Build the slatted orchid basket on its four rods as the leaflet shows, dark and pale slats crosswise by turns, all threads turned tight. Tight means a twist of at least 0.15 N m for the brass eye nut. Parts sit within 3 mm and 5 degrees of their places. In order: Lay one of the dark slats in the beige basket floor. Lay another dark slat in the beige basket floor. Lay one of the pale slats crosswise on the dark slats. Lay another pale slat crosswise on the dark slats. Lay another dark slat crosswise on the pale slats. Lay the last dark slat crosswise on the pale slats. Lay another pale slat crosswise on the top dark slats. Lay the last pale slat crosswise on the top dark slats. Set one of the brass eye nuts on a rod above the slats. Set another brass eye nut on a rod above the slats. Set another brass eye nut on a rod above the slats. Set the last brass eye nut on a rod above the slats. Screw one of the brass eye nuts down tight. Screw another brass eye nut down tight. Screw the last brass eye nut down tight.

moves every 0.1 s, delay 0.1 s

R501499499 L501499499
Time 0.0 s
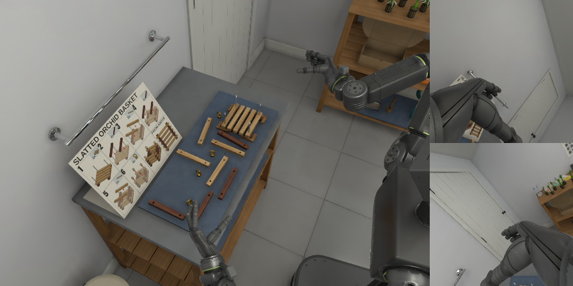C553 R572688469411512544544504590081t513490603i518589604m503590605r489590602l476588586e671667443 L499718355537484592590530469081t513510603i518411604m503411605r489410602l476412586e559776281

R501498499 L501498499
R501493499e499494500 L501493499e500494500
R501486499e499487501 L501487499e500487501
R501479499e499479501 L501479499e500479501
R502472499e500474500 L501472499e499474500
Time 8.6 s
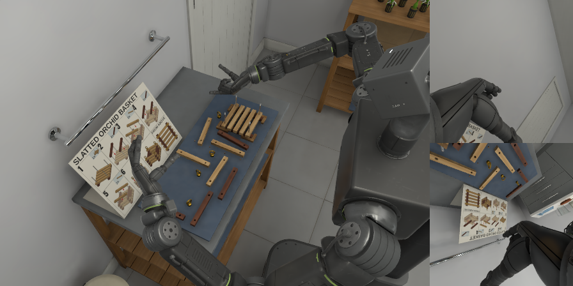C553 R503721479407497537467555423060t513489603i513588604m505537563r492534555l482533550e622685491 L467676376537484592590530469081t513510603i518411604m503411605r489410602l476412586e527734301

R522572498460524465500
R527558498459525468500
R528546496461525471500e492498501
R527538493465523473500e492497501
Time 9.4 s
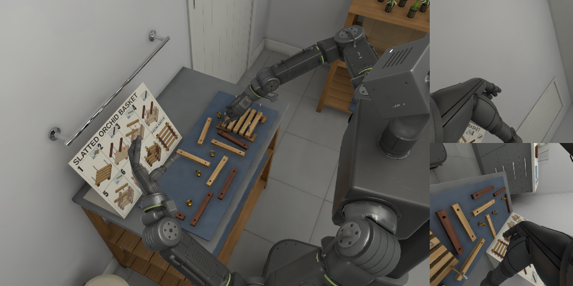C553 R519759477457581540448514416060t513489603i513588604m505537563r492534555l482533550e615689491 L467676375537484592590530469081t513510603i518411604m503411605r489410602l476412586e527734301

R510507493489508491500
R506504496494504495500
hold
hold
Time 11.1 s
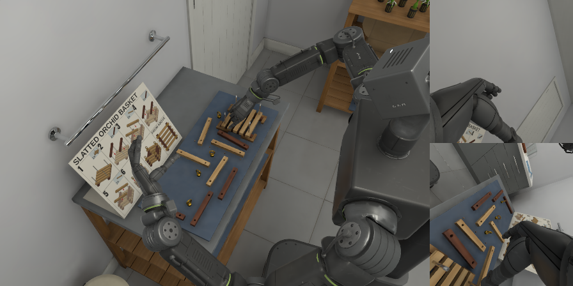C553 R523764474469590532442509419053t513494604i513582606m505537563r492534555l482533550e614690491 L467676375537484592590530469081t513510603i518411604m503411605r489410602l476412586e527734301

R501553499t500512500i500492499
R501551499t500512500i500490500
R501542499t500513500i500488500
R501530498t500507500i500492500
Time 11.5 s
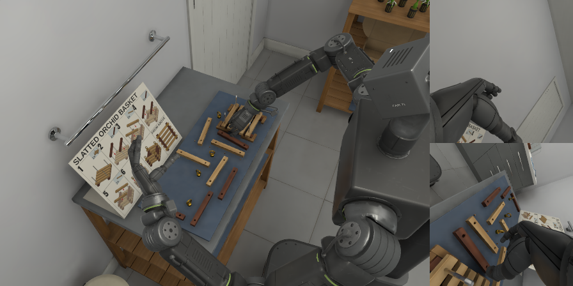C553 R522780474469590532442509419031t513509604i513569605m505537563r492534555l482533550e608696490 L467676375537484592590530469081t513510603i518411604m503411605r489410602l476412586e527734301

R501517499m500500499r500500499l500500499
R501508499t500498500i500498500r499500500l500499500
Rt500503500i500497500l500500501
Rt500502500i500496500l500500501
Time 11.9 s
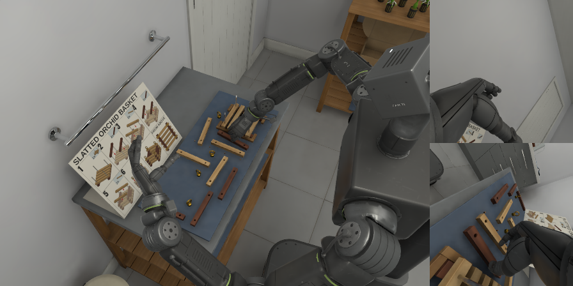C553 R522789474469590532442509419021t513515605i513561605m505536562r491534555l482533550e605700489 L467676375537484592590530469081t513510603i518411604m503411605r489410602l476412586e527734301

Rt500505499i500495499m500500498r500500498l500501498
Rt500501500i500499500m500500501r501500500l500500499
Rt500501500
Rr500500501
Rl500500501
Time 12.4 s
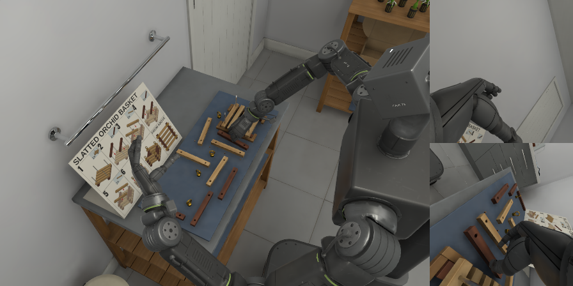C553 R522789474469590532442509419016t513519604i513559605m505536562r491534555l482533550e605700489 L467676375537484592590530469081t513510603i518411604m503411605r489410602l476412586e527734301

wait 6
R501505499
R500511499500499500500
R500515499
R500515499
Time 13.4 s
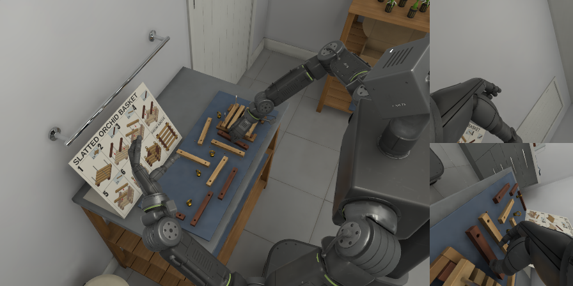C553 R522791474469590532442509419016t513519604i513559605m505536562r491534555l482533550e605701488 L467676375537484592590530469081t513510603i518411604m503411605r489410602l476412586e527734301

R501513499
R501511499
hold
hold
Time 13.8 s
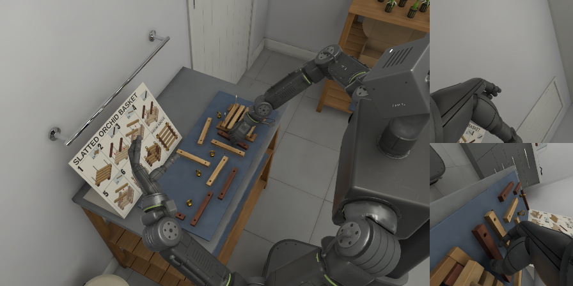C553 R522796474469590532442509419016t513519604i513559605m505536562r491534555l482533550e603705487 L467676375537484592590530469081t513510603i518411604m503411605r489410602l476412586e527734301

hold
hold
Rt500505500i500495500
hold
Rt500505500i500494500
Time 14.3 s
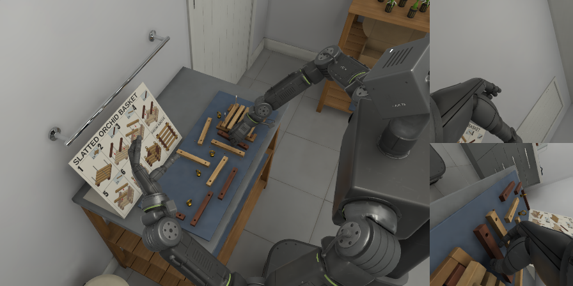C553 R522796474469590532442509419011t513522604i513556606m505536562r491534555l482533550e603705487 L467676375537484592590530469081t513510603i518411604m503411605r489410602l476412586e527734301

Rt500504500i500494500
Rt500504500i500494500
Rt499500500i500498500
Rt500506498i501493497m500500499l501500499
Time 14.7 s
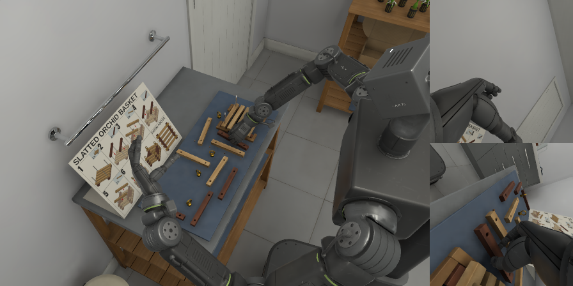C553 R522796474469590532442509419008t513524605i513552606m505536563r491534555l482533550e603705487 L467676375537484592590530469081t513510603i518411604m503411605r489410602l476412586e527734301

Rt501512496i502488495m500500497r500500498l501500498
Rt502516495i503486494
Ri502487495m500500497r500500497l501500498
R501499499i502486495m500500497l501500498
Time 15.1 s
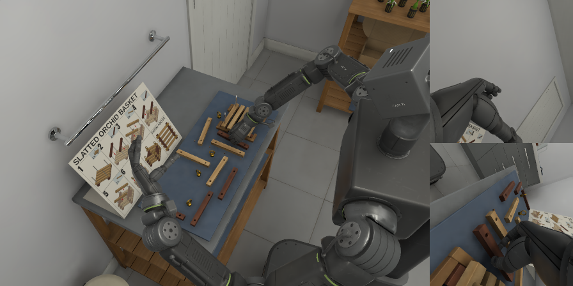C553 R522796474469590532442509419006t513525604i514550605m505537560r492534554l482533548e603705487 L467676375537484592590530469081t513510603i518411604m503411605r489410602l476412586e527734301

R502499500r500500498
R502499501m500500497r500500498l500500498
R502499501
Rm500500497r500500498l500500498
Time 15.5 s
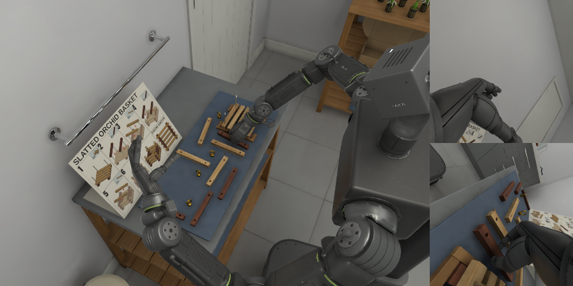C553 R523796475469590532442509419006t513525604i513550605m505537557r492533551l482533546e603705487 L467676375537484592590530469081t513510603i518411604m503411605r489410602l476412586e527734301

hold
R501494499m500500498r500500498l500501498
R501485499
R501470501
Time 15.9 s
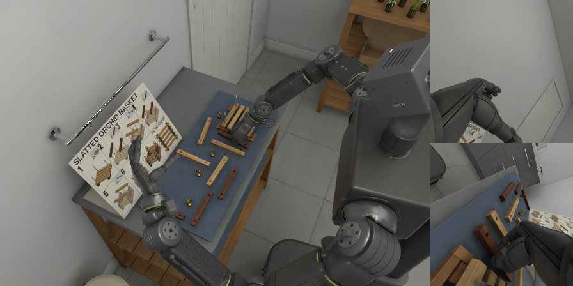C553 R523795475469590532442509419006t513525604i513551605m505537554r492533549l482534544e604705487 L467676375537484592590530469081t513510603i518411604m503411605r489410602l476412586e527734301

R502455503500499500500m500501499r500501499l500501499
R505444510500496500500
R508438519500493500500
R510443526500490500500
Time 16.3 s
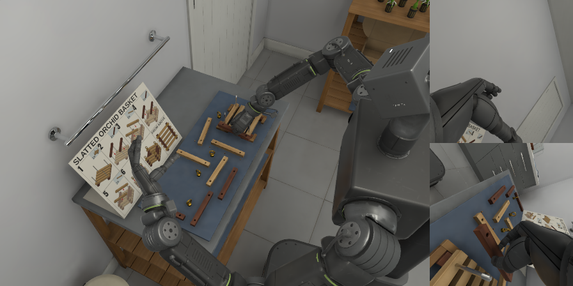C553 R524779478468590531445509417007t513525604i513551605m505538553r492534548l482535543e610695490 L467676375537484592590530469081t513510603i518411604m503411605r489410602l476412586e527734302

R511456529499488500500i502487495r500501499
R510475525499490500500
R506495516
R503506507500497500500
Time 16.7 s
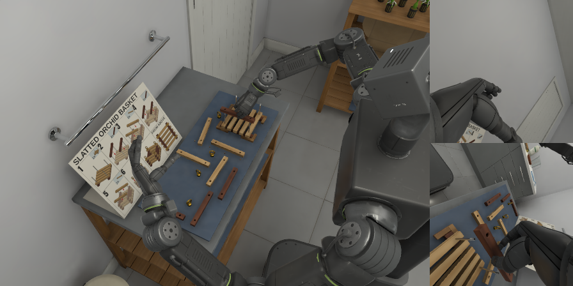C553 R527768487465590527454508411007t513525604i513551605m505538553r492535547l482535543e616690491 L467676376537484592590530469081t513510603i518411604m503411605r489410602l476412586e527734302

R501508501
Rr499501500
hold
hold
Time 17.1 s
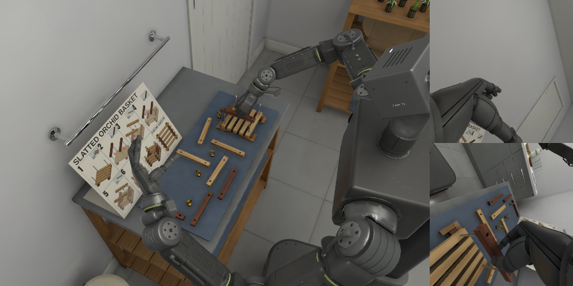C553 R527770487465590526455509411007t513525604i513551605m505538553r491536547l482535543e615691491 L467676376537484592590530469081t513510603i518411604m503411605r489410602l476412586e527734302

R501502499499500502500
R501504499499501503500
R501504499
R501503499
R501503499
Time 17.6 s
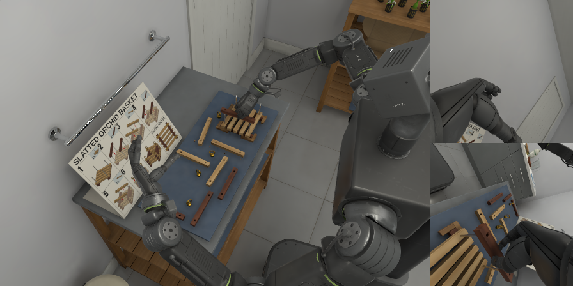C553 R527771487463589526455507411007t513525604i513551605m505538553r491536547l482535543e615692491 L467676376537484592590530469081t513510603i518411604m503411605r489410602l476412586e527734301

R501504499
R501506499
R501508499
hold
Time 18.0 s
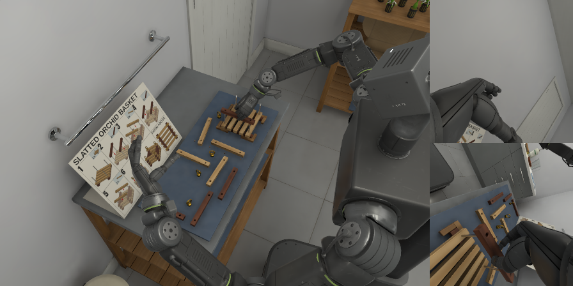C553 R527773487462589526455507411006t513525604i513551605m505538553r491536547l482535543e615693491 L467676375537484592590530469081t513510603i518411604m503411605r489410602l476412586e527734301

R501503499
hold
R501500499
hold
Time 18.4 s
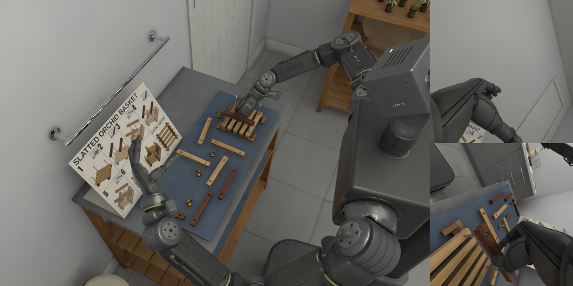C553 R527775487463589526454507411006t513525604i513551605m505538553r491536547l482535543e614694491 L467676376537484592590530469081t513510603i518411604m503411605r489410602l476412586e527734301

hold
R501507499500499500500e493503500
R501517499499499499500
R500526499
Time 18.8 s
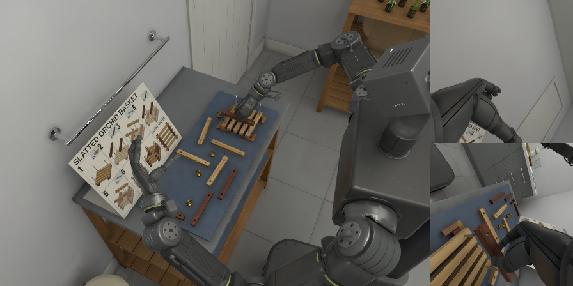C553 R527775487462589526455507411006t513525604i513551605m505538553r491536547l482535543e614694491 L467676375537484592590530469081t513510603i518411604m503411605r489410602l476412586e527734301

R500531499499500498500
R500529499
R501524499
R501514498
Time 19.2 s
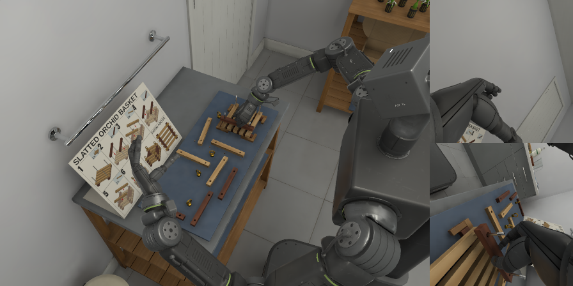C553 R527786487464590524455506411006t513525604i513551605m505538553r491536547l482535543e609700489 L467676376537484592590530469081t513510603i518411604m503411605r489410602l476412586e527734301

R501506499500500500500
hold
hold
hold
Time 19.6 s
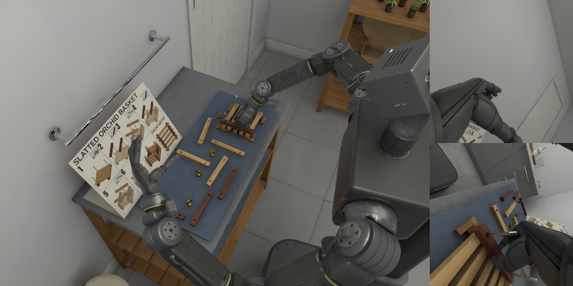C553 R527789487464590524455506411006t513525604i513551605m505538553r491536547l482535543e609702489 L467676375537484592590530469081t513510603i518411604m503411605r489410602l476412586e527734301

R501500499t502511497i502490497
Rt501504499i501496499
Rt500499500i500501500
R500498499t500499500
R500489498t500498500i499502500
R498478496t500498500i500502500
R489471484t500494500i500507500m500500501r500499501l500500501
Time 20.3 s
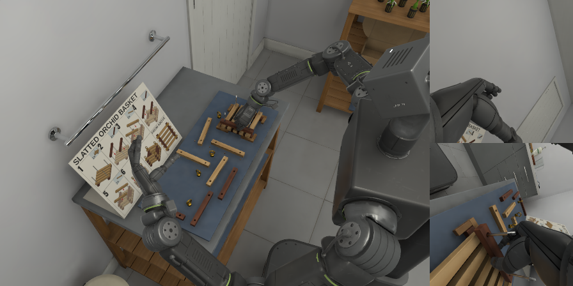C553 R527787487464590524455506411010t513523604i513553605m505538553r491536547l482535543e609701489 L467676376537484592590530469081t513510603i518411604m503411605r489410602l476412586e527734301

R478471469499500500500t500491500i500511500m500501503r500499504l501498502
R466481454499500501500m500499505r500499503l500498504e475496500
R458492444498500501500m500500505r500499506l500499503
R454500438m500500505l500500502
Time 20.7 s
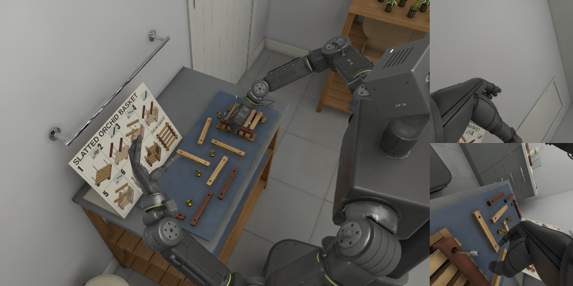C553 R519780477464590524455505411023t513515604i513564605m505537557r491535550l482533546e607698490 L467676375537484592590530469081t513510603i518411604m503411605r489410602l476412586e527734301

R453503435498500501500m500499504l501500501
R453504435498500502500m500499503r500500502l501500501
R453504435m500499502l500500501e444511479
R453504435498501502500l500500501e444512474
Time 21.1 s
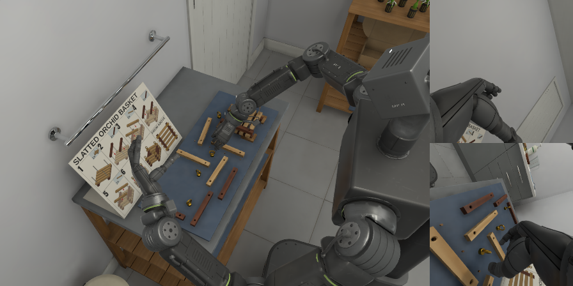C553 R501781453463590521455503411024t513514604i513564605m505537562r491534555l482533548e587702485 L467676375537484592590530469081t513510603i518411604m503411605r489410602l476412586e527734301

R453504435l500500501e445514469
R453505435l501500501e449516464
R453505435498500502500l501500501
R453505435l500500501
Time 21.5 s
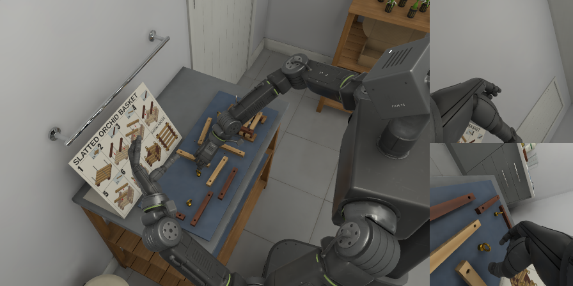C553 R485783432462590520455501411024t513514604i513565605m505536562r491534555l482533549e569707474 L467676375537484592590530469081t513510603i518411604m503411605r489410602l476412586e527734301

R454505435498500502500l500500501
R454505435l500500501
R455505436498501501500
R457504440
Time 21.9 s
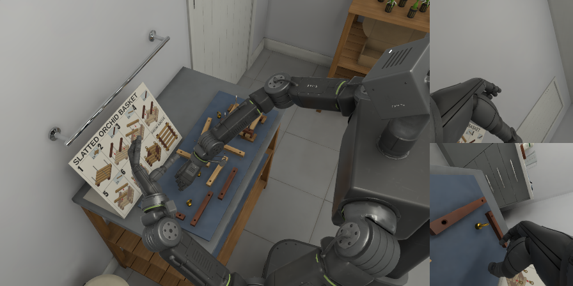C553 R471785413461590518455499411024t513514604i513565605m505536562r491534555l482533550e558711461 L467676375537484592590530469081t513510603i518411604m503411605r489410602l476412586e527734301

R462505447499501502500
R474508462
R486511477
R495510491499500501500
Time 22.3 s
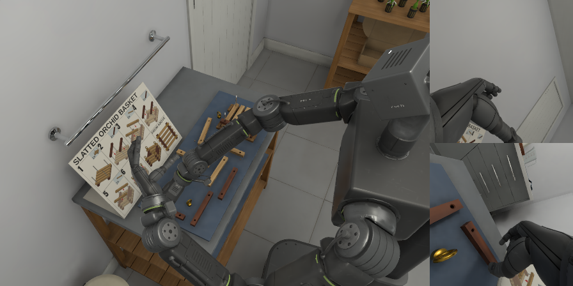C553 R458787397460590518454497411024t513514604i513565605m505536562r491534555l482533550e547715439 L467676375537484592590530469081t513510603i518411604m503411605r489410602l476412586e527734301

R499507498
hold
hold
R502499500
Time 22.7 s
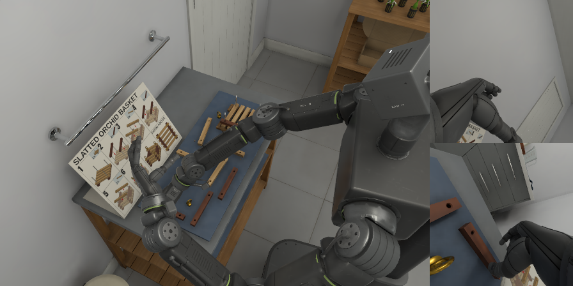C553 R457790395460590517455496411024t513514604i513565605m505536562r491534555l482533550e546717433 L467676375537484592590530469081t513510603i518411604m503411605r489410602l476412586e527734301

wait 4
R503498501
R504498502
hold
R503498501
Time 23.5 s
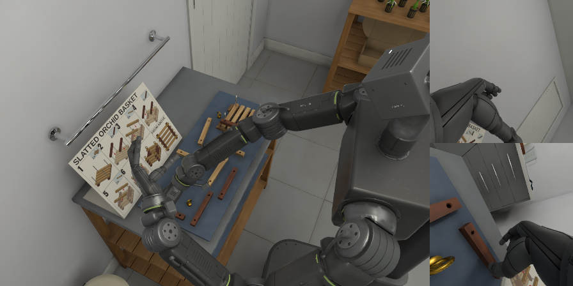C553 R457790396460590517455496411024t513514604i513565605m505536562r491534555l482533550e547717433 L467676375537484592590530469081t513510603i518411604m503411605r489410602l476412586e527734301

hold
hold
R503507501t500505500i500495500
R503515501
R503519501i500495500
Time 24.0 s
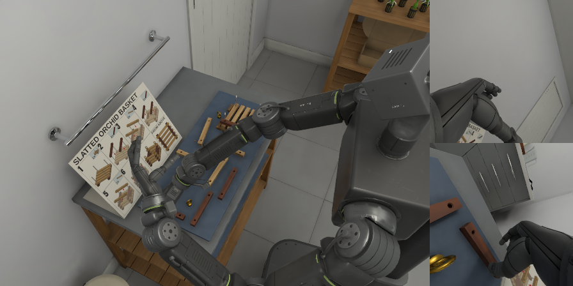C553 R458790396460590517455496411023t513514604i513564605m505536562r491534555l482533550e547718433 L467676375537484592590530469081t513510603i518411604m503411605r489410602l476412586e527734301

R503517500t500504500i500495500
R503511500t500504500i500495500
Ri500495500
Rt500504500i500495500
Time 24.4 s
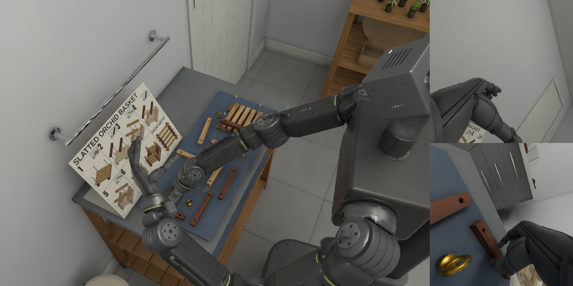C553 R458796396460590517455496411014t513520604i513557605m505536562r491534555l482533550e548721427 L467676375537484592590530469081t513510603i518411604m503411605r489410602l476412586e527734301

Rt500504500i500495500
Rt500504500i500494500
Rt500504500i501494500
Rt500502500i501496499
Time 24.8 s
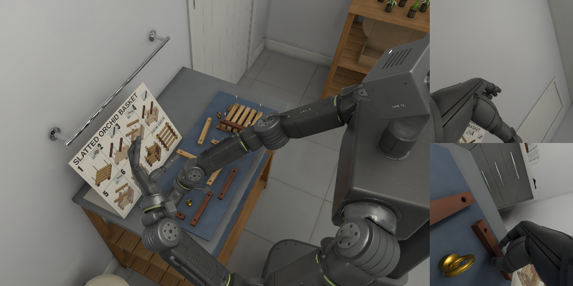C553 R458797396460590517455496411008t513524604i513552606m505536562r491534555l482533550e548721426 L467676375537484592590530469081t513510603i518411604m503411605r489410602l476412586e527734301

R502496500t500508498i501491497m500500499r500500499l500500499
R502486501t501514495i502486494m500500497r500500497l501500498
R504474504t501516495i502486494e496483532
R512465517t502517495i503485495m500500497l501501498e500473556
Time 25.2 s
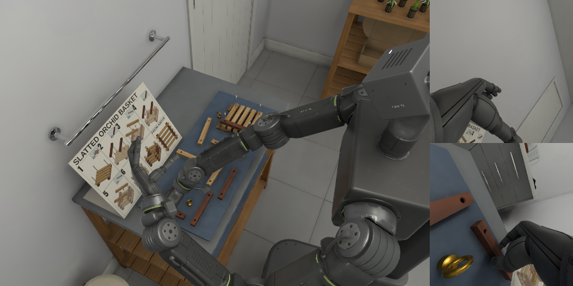C553 R458796396460590517455496411007t513524605i513550605m505537561r491534554l482533549e548721427 L467676375537484592590530469081t513510603i518411604m503411605r489410602l476412586e527734301

R525463532i503485495m500500497r500500498l501500498e508469571
R537469548r500500498
R545476559500500499500t502515495m500500497r500500498l500500498
R549482564
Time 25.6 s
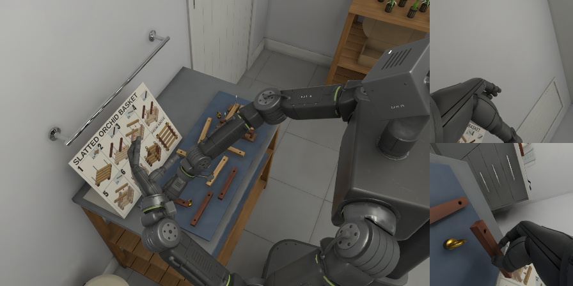C553 R463785404459590517454496411006t513526604i515551606m505537558r491534552l483533546e549712448 L467676375537484592590530469081t513510603i518411604m503411605r489410602l476412586e527734301

R550485566i501483493m500500497r500500498l500500498
R550486567
R549486567
R548486567i503484494m500501498r500501498l500501499e551480542
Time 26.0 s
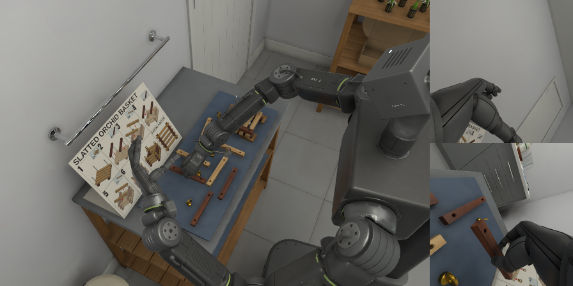C553 R478779426459590518454497411006t513525604i513550606m505537555r492534550l482533545e564707470 L467676375537484592590530469081t513510603i518411604m503411605r489410602l476412586e527734301

R548486567e553483536
R547486567e555487530
R547486567e558490525
R547486567e557492519
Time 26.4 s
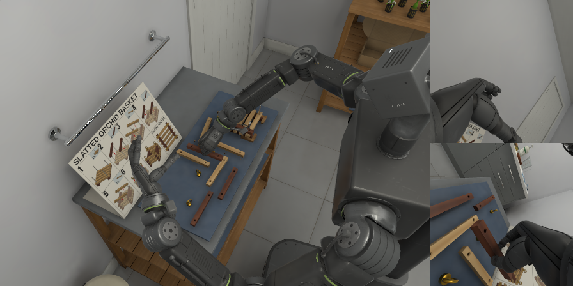C553 R494775448460590518454497411006t513525604i514550606m505538553r492534548l482534544e582700483 L467676375537484592590530469081t513510603i518411604m503411605r489410602l476412586e527734301

R547486568e554490515
R547486568e550488511
R547486568e544487508
R547486568e540487505
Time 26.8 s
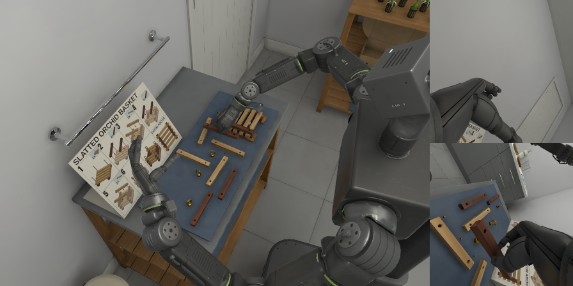C553 R511770473460590517454497411006t513525604i514550606m505538553r492534548l482534544e605696490 L467676375537484592590530469081t513510603i518411604m503411605r489410602l476412586e527734301

R547486567e533486504
R547486567e526486503
R545487566
R542493561
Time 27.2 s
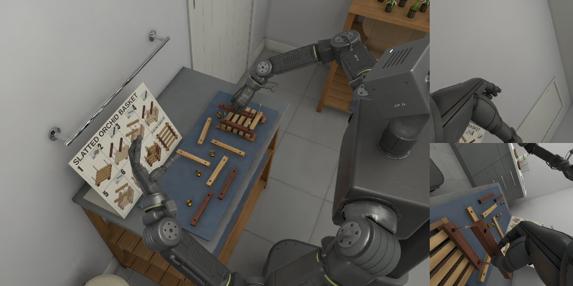C553 R525767493460590517455497411006t513525604i514550606m505538553r492534548l482534544e614692491 L467676376537484592590530469081t513510603i518411604m503411605r489410602l476412586e527734301

R537501552
R526512535500499500500
R514517518
R505515506t503516495r500501499l500501499
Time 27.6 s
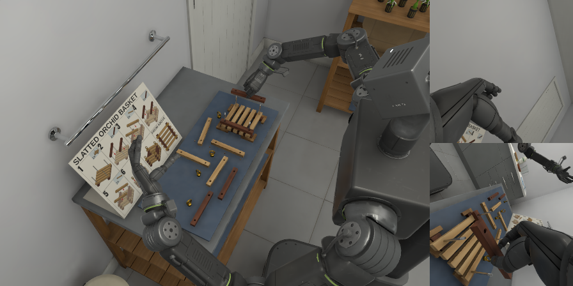C553 R537766512459590517455496411006t513525604i514550606m505538553r492534548l482534544e617691491 L467676376537484592590530469081t513510603i518411604m503411605r489410602l476412586e527734301

R502509500
R501503499
hold
hold
